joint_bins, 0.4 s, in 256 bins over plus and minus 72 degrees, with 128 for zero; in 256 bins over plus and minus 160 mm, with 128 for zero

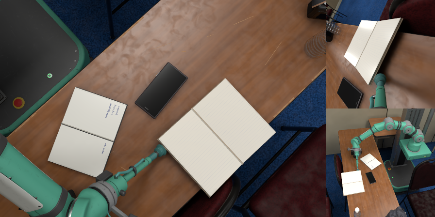R joints 95 52 14 62 31 75 -89, 215 -701 14, 71 -8 -71, -61 -57 -55, 40. Torso joints 439. Camera 227 -681 898, 8 6 -100, 73 -68 1

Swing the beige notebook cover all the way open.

132 113 132 141 136 118 135 255 128
